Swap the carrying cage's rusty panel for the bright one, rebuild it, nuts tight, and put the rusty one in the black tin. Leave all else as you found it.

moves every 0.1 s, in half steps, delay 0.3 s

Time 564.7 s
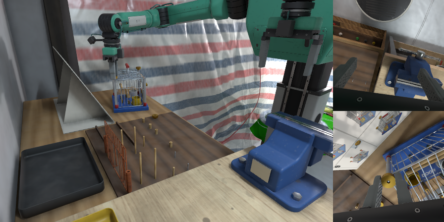C523 R444555472500600500513500599023e494492551 L578526390500600500559500420110e614482305

hold
R504498501500498500511
hold
hold
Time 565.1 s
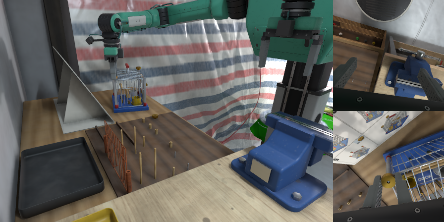C523 R444555472500600500493500600023e494492551 L578526390500600500559500420110e614482305

hold
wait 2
R504476499501484502500
R506458498501468502500
R519458493500454500500
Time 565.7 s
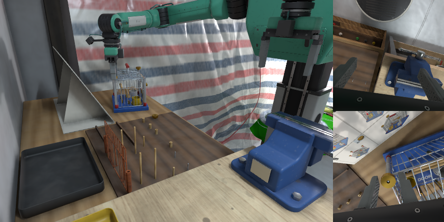C523 R444555472501600500492500600034e494492551 L578526390500600500559500420110e614482305

R535472485500444500503
R558492478500432500500
R578512468500424500500
R587528463500422500500
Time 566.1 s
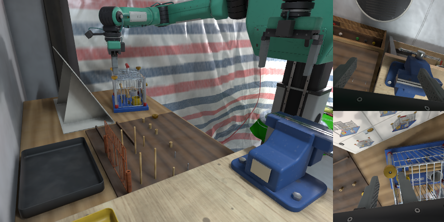C523 R447548471500600500466500594034e494490552 L578526390500600500559500420110e614482305

R590536462500420500500
R589540464500418500500e493512486
R587546465499416498500
R581552465500416500500
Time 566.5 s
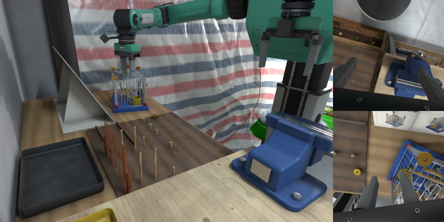C523 R463552464500600500420500560037e494491552 L578526390500600500559500420110e614482305

R576560469500414500500
R563564474499416498500
R548566481499424498500
R528556490498442501500
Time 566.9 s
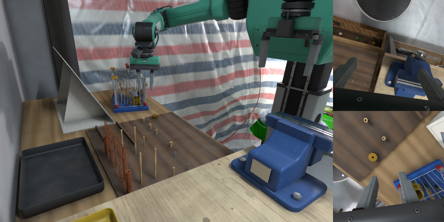C523 R481563456499600500400499500037e493495548 L578526390500600500559500420110e614482305

R513538495498462501500
R506518500500482500500
hold
R502498499
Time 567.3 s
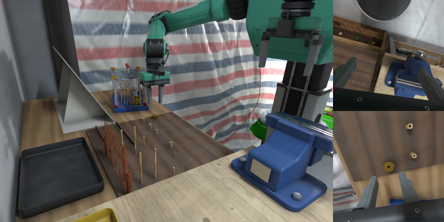C523 R489576453500600500413500451037e492501544 L578526390500600500559500420110e614482305

R502498499
R502500499
R502514499
R500530500
R500538500e498510488
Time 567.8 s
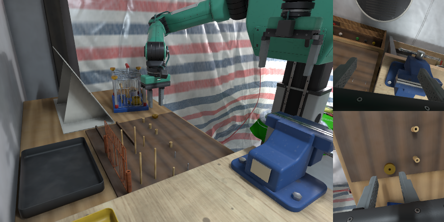C523 R489578453500600500415500447037e492502543 L578526390500600500559500420110e614482305

R499540498
R499534496498502501500
R502528499
R502514499
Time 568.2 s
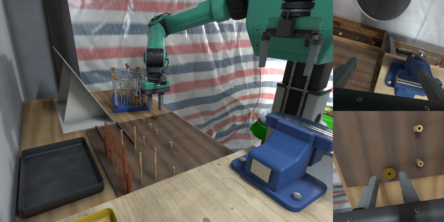C523 R489585452500600500415500447037e492504542 L578526390500600500559500420110e614482305

R503504501
hold
hold
R502496499500500500480
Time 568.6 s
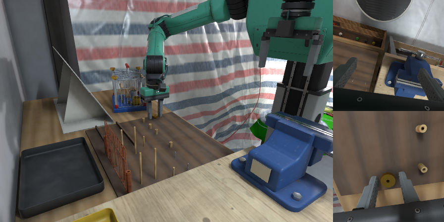C523 R488590452500600500415500448037e492506541 L578526390500600500559500420110e614482305

hold
R502498499
hold
hold
hold
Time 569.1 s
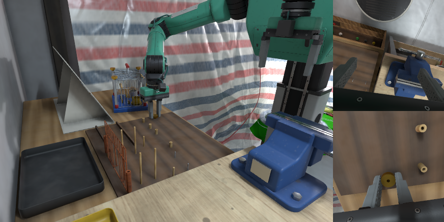C523 R488590452500600500415500448024e492506541 L578526390500600500559500420110e614482305

R503478501500480500490
R501454504500458500500
R496430514501436502500
R493414522500418500500
R487410534500410500500
R482410545500402500500
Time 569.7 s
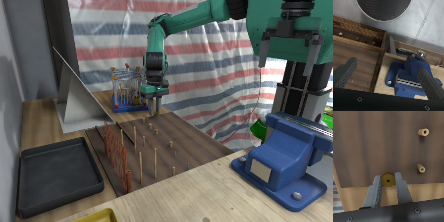C523 R488586453500600500424500435023e492504542 L578526390500600500559500420110e614482305

R479414554502400499500
R476418557503404501500
R473424562501406502500
R474430564500406500500
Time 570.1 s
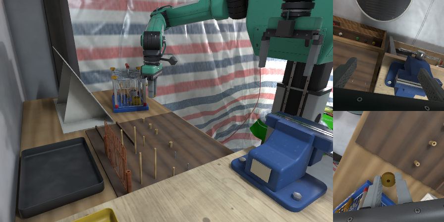C523 R485567460500600499481499402023e494493551 L578526390500600500559500420110e614482305

R476446557500414500500
R481466547500424500500
R488490532502438499500
R495506515503456501500
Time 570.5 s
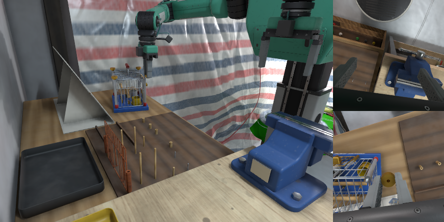C523 R479550473500600499551500414023e502483563 L578526390500600500559500420110e614482305

R499508504501478502500
hold
hold
R504498501500500500500
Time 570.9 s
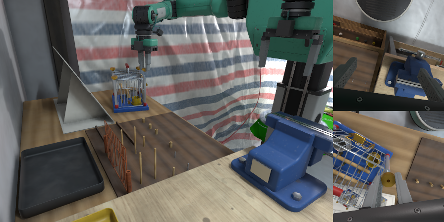C523 R476547481500600500584500446023e506481568 L578526390500600500559500420110e614482305

hold
R502498499
R501500497
R501504497
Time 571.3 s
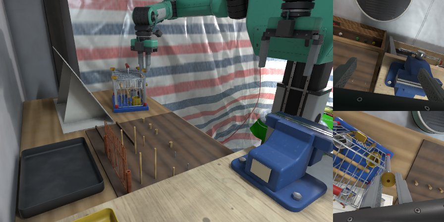C523 R476548481500600500586500448023e506481568 L578526390500600500559500420110e614482305

R502508499
R502508499
R502506499
R502506499
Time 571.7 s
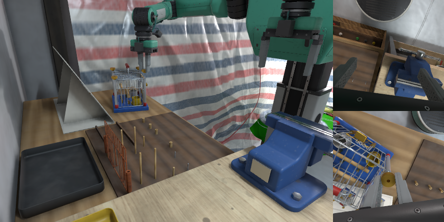C523 R475548481500600500586500448023e506481568 L578526390500600500559500420110e614482305

R502508499
R502508499
R502508499
R504506499
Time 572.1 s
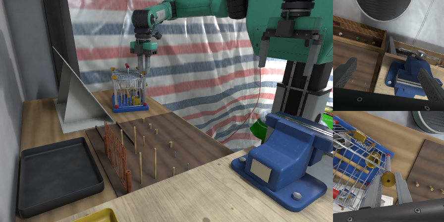C523 R475550481500600500586500448023e506481568 L578526390500600500559500420110e614482305

R504506499
R504506499
hold
R502502499
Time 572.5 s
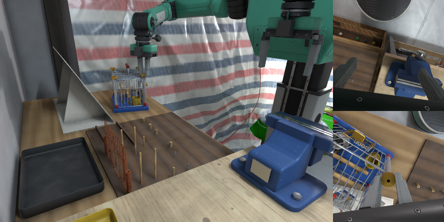C523 R475553481500600500586500448023e506482567 L578526390500600500559500420110e614482305

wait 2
R502502499500550500500
R502502499500598500500
R502502499500616500500
R504502499500618500500e495494498
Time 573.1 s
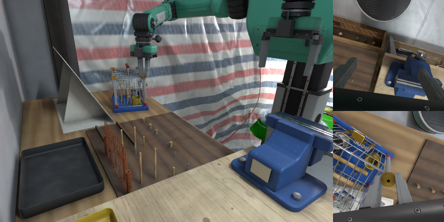C523 R475553481500600500586500448023e505482567 L578526390500600500559500420110e614482305

R504502499500618500500
R504502499500620500500
R504502499500620500500
R504502499500620500500
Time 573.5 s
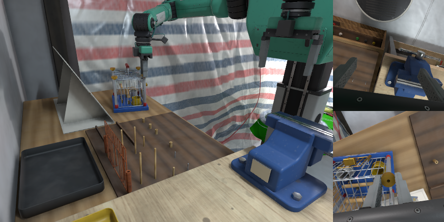C523 R475553481500600500523500403023e505482567 L578526390500600500559500420110e614482305

R504502499500618500500
R503502497500620500500
R503502497500618500500
R503502497500618500500
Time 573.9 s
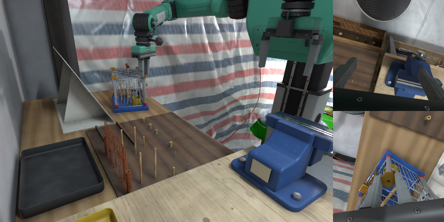C523 R475553481499600500438500421023e505482567 L578526390500600500559500420110e614482305

R501502497500618500500
R501502497500618500500
R501502497500618500500
R501502497500620500500
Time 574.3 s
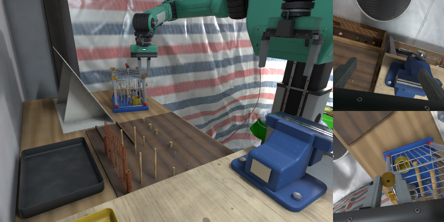C523 R475553481500600501400500499023e505482567 L578526390500600500559500420110e614482305

R501502497500618500500e495496498
R501502497500618500500
R501502497500618500500
R501502497500620500500
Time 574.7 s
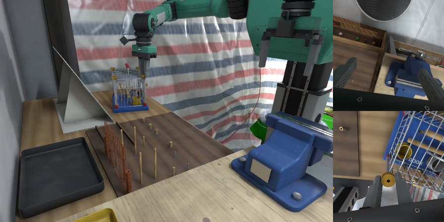C523 R475553481500600501437499577023e505483567 L578526390500600500559500420110e614482305

R499502498500618500500
R500502500500618500500
R500502500500620500500
R500502500500618500500
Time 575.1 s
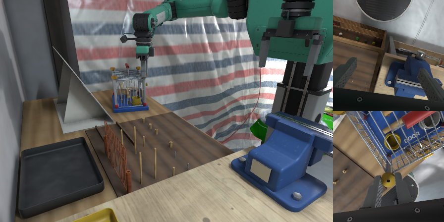C523 R475553481500600500520500598023e505482567 L578526390500600500559500420110e614482305

R502502499500618500500
R502502499500612500500
R502502499500570500500
hold
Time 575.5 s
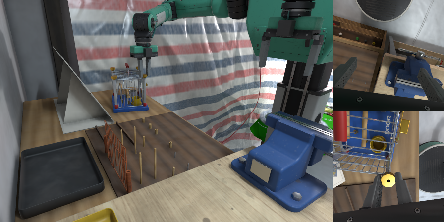C523 R475553481500600500589500546023e506483567 L578526390500600500559500420110e614482305

R502502499500504500500
hold
R502498499
hold
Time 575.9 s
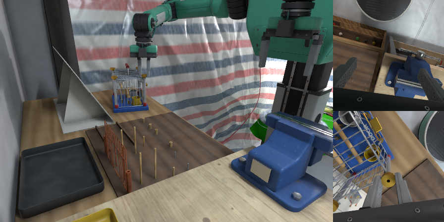C523 R475554481500600500600500495023e506483567 L578526390500600500559500420110e614482305

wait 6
R502498499500492500510
R502500499500450500509
R503502501500406500500
R504500501500386500500
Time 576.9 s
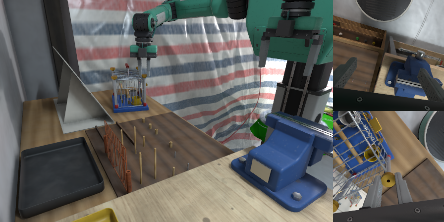C523 R475554481500600500600500495023e506483567 L578526390500600500559500420110e614482305

R504498501501382502500
R504498499501382502500
R502498499500380500500
R502498499500382500500
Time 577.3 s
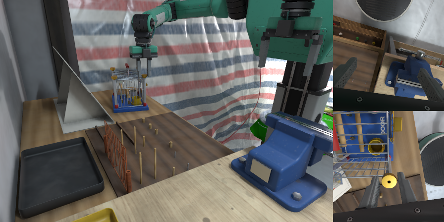C523 R475554481500600500586500551032e506483567 L578526390500600500559500420110e614482305

R502498499500382500500
R504498501500380500500
R504498501498382501500
R504498499498382501500e497496499
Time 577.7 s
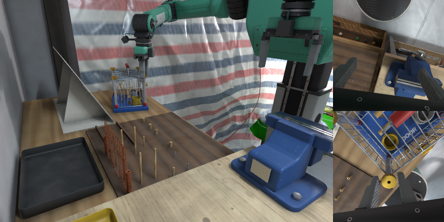C523 R475554481500600500514500599032e505483567 L578526390500600500559500420110e614482305

R502498499500382500500
R502496499500384500500
R504498501500382500500
R503498501498380501500
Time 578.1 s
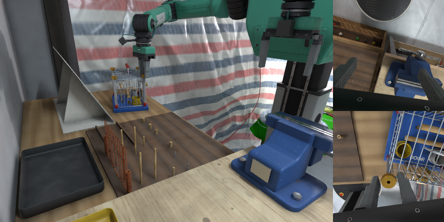C523 R475554481500600500431500572032e506483567 L578526390500600500559500420110e614482305

R502498499498382501500
R502498499500380500500
R504498499501382502500
R504498499500380500500
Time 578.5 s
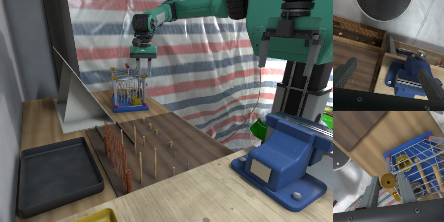C523 R475554481500600500400500492032e506483567 L578526390500600500559500420110e614482305

R503498501500380500500e495492498
R503498501500382500500
R502496499500384500500
R504498499500382500500
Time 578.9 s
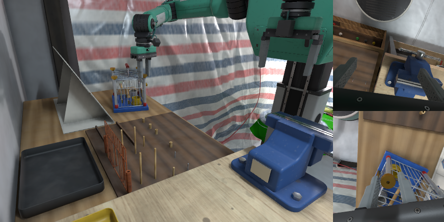C523 R475554481500600500445500417032e506483567 L578526390500600500559500420110e614482305

R504498499500382500500
R504498501500382500500
R502498499500390500500
R502498499500432500500
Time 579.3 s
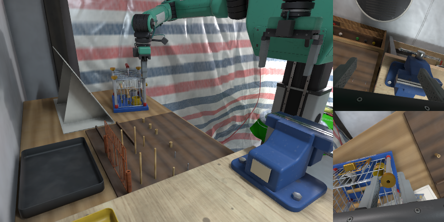C523 R475554481500600500531500405032e505482567 L578526390500600500559500420110e614482305

R502498499500476500500
hold
hold
R504498501501550502483
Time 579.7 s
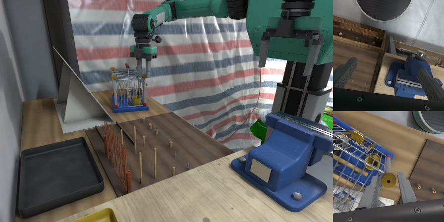C523 R475554481500600500587500450032e505483567 L578526390500600500559500420110e614482305

R504498501501600502500
R503498501500618500500
R504498501500616500500
R504498499500620500500
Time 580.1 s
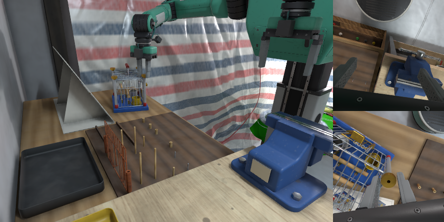C523 R475554481500600500579500439024e505483567 L578526390500600500559500420110e614482305

R504498499500618500500
R504498499500618500500
R504496499500620500500
R504498499500618500500e497498499
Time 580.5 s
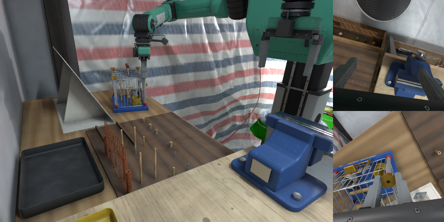C523 R475554481500600500503500400024e505483567 L578526390500600500559500420110e614482305

R504498499500618500500
R504496499500618500500
R503496497500618500500
R503496497500618500500
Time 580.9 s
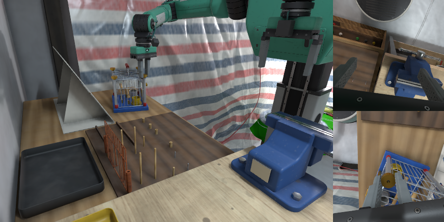C523 R475554481500600500424500435024e506483567 L578526390500600500559500420110e614482305

R504498499500618500500
R502498499500618500500
R502498499500618500500e495494498
R502498499500618500500
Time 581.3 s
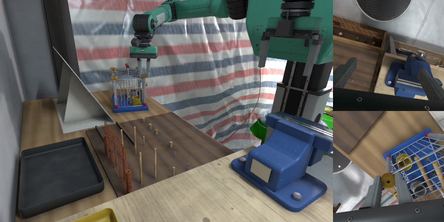C523 R475554481500600500402500520024e506483567 L578526390500600500559500420110e614482305

R502496499500618500500
R502498499500620500500
R502498499500618500500
R502498499500616500500
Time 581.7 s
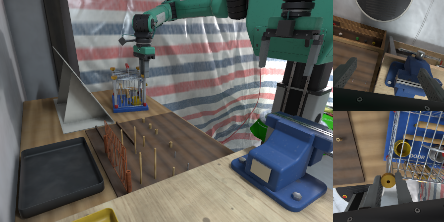C523 R475554481500600500454500589024e505482567 L578526390500600500559500420110e614482305

R502496499500618500500
R503498501500618500500
R503498501500620500500
R503496501502618499500
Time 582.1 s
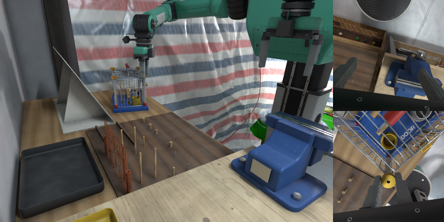C523 R475554480500600500541500591024e505483567 L578526390500600500559500420110e614482305

R503496501502610499500
R503496501500570500500
hold
hold
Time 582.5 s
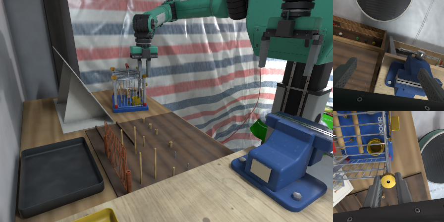C523 R475554480500600500597500525024e506483567 L578526390500600500559500420110e614482305

hold
R503496501500450500510
R503496501500400500509
R503498501500384500500
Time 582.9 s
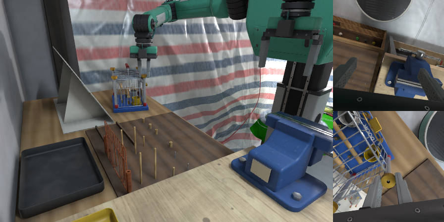C523 R475554480500600500600500494024e506484567 L578526390500600500559500420110e614482305

R504498499500382500500e494496496
R504498499500382500500
R502496499501382502500
R504498499500382500500
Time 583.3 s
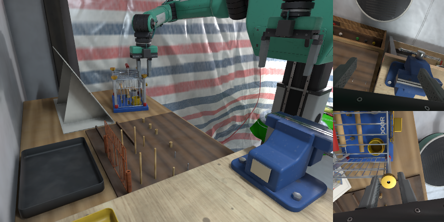C523 R475554481500600500586500551033e506484568 L578526390500600500559500420110e614482305

R504498499500384500500
R503498501498380501500
R503498501498380501500
R502498499500382500500
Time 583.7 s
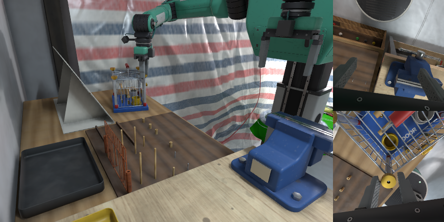C523 R475554481500600500514500599033e505483567 L578526390500600500559500420110e614482305

R504498499501382502500
R504498499500384500500
R502498499500382500500
R502496499498382501500
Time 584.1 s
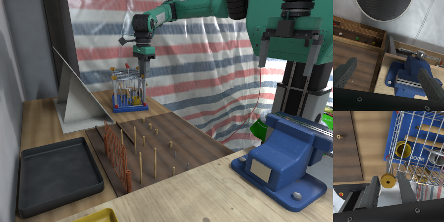C523 R475554481500600500431500572033e505483567 L578526390500600500559500420110e614482305

R503496501498382501500e497492499
R504498501500380500500
R504498499500382500500
R504498499500380500500
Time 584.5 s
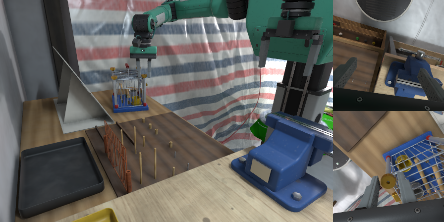C523 R475554481500600500400500492033e506483567 L578526390500600500559500420110e614482305

R502498499500380500500
R502498499500384500500
R502498499500384500500
R504496501500382500500
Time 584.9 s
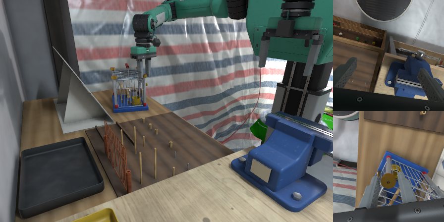C523 R475554481500600500445500416033e505483567 L578526390500600500559500420110e614482305

R504498501500382500500
R503498501500380500500
R502498499498388501500
R502498499498434501500
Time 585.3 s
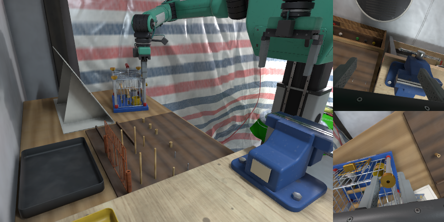C523 R475554481500600500530500405033e505483567 L578526390500600500559500420110e614482305

R504498499501476502500
hold
R502496499
R502496499500510500483
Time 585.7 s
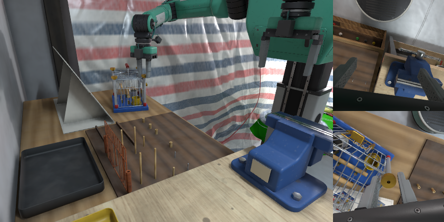C523 R475554481500600500587500450033e506483567 L578526390500600500559500420110e614482305

R503498501500550500500
R503498501500594500500e497498497
R503498501500616500500
R504498501500620500500
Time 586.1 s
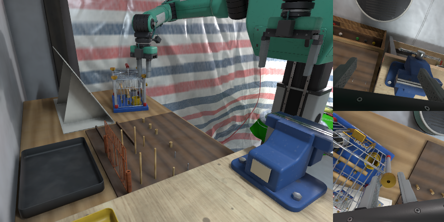C523 R475554481500600500586500450026e505483567 L578526390500600500559500420110e614482305

R504498501500618500500
R504498499500618500500
R504498499500618500500
R504498499500618500500
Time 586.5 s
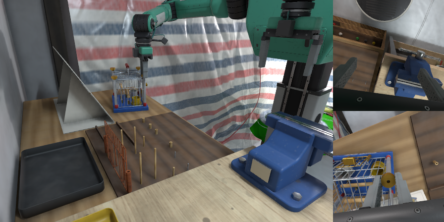C523 R475554481500600500525500403024e506483567 L578526390500600500559500420110e614482305

R504498499500618500500
R504498499500618500500e494496494
R504498499500620500500
R504498499500620500500
